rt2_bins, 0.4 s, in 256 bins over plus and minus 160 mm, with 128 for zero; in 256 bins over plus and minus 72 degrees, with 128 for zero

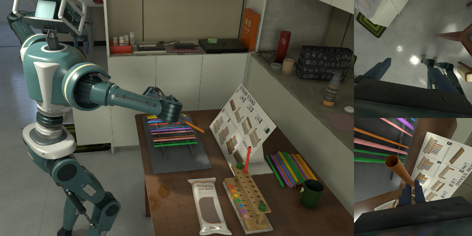R 484 -293 929, 60 -43 -67, 78 16 60, 10. L 353 441 1096, 0 0 -100, 0 -100 0, 110. Base. Camera -463 -1267 1766, 58 63 -52, 75 -66 4

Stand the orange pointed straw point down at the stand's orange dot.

0 114 38 155 174 115 76 237 128 128 128 128 128 128 0 128 128 128
